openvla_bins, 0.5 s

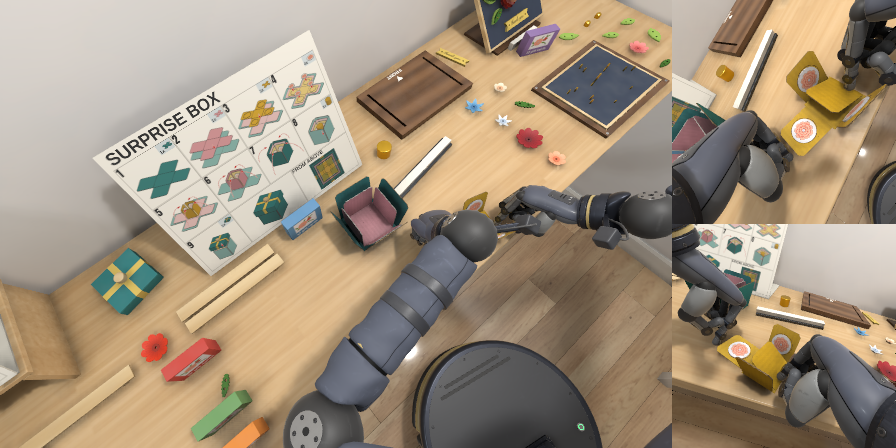R 343 3 671, -38 48 79, -56 -80 22, 0, tips 21 44 80, 16 57 127, 6 44 74, -10 40 66, -22 38 60. L 209 52 665, 13 61 78, 12 77 -62, 0, tips 21 -44 81, 17 -47 124, 6 -43 75, -10 -40 66, -23 -39 60. Base. Camera 653, -6 -41 -91

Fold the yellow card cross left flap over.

130 122 130 128 128 128 0 128 128 128 129 122 127 128 128 128 128 128 128 128 128 128 140 114 111 141 145 130 0 128 128 128 128 128 128 128 128 128 128 128 128 128 128 128 128 128 128
